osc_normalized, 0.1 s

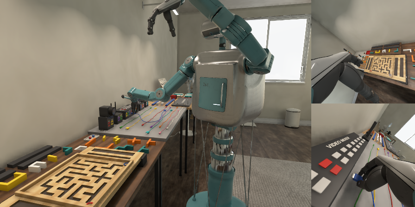R 245 -750 48, 9 -14 -99, -81 -59 1, 11, tips 13 34 124, 22 61 126, 4 58 125. L 559 99 574, 0 0 -100, -100 0 0, 96, tips 15 12 123, 21 -106 124, 4 -106 125. Base. Camera 1066 794 436, -55 -81 -18, -83 56 0

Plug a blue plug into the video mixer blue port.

[0.000, 0.000, 0.000, 0.000, 0.000, 0.000, 0.99, 0.000, 0.000, 0.000, 0.000, 0.000, 0.000, 0.000, 0.000, 0.000, 0.000, 0.000, 0.000, 0.000, 0.000, 0.000, -1.00, 0.000, 0.000, 0.000, 0.000, 0.000, 0.000, 0.000, 0.000, 0.000, 0.000, 0.000, 0.000]
